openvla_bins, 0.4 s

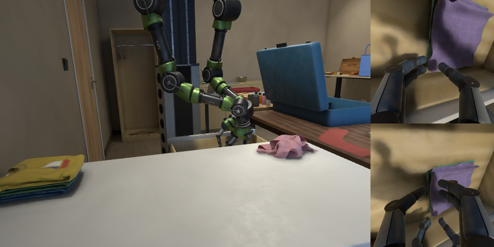R 238 147 1164, -35 91 23, -91 -28 -31, 23, tips 0 -21 145, 12 20 147, -12 19 146. L 212 120 1280, -25 96 7, -94 -23 -27, 23, tips 0 21 145, 12 -19 146, -12 -19 146. Base. Camera 1149, -4 -97 -24

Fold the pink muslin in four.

127 94 119 131 131 115 47 128 128 128 128 128 128 128 128 128 127 95 119 129 133 117 45 128 128 128 128 128 128 128 128 128 128 128 128
